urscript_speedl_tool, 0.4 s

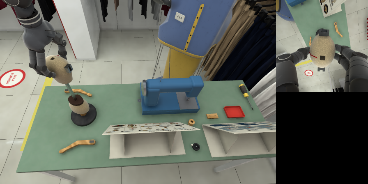R -315 458 446, 0 100 0, -33 0 -95, 69, tips 0 -46 176, 15 46 178, -15 46 178. Base. Camera 904, 2 82 57, 100 -3 0

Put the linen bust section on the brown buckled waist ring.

speedl(in_tool([-0.003, 0.003, 0.019, -0.03, -0.01, 0.00]), a=5)
rq_move(164)
set_thumb([0.000, 0.000, 0.000])
set_index([0.000, 0.000, 0.000])
set_middle([0.000, 0.000, 0.000])
set_base([0.000, 0.000, 0.000])
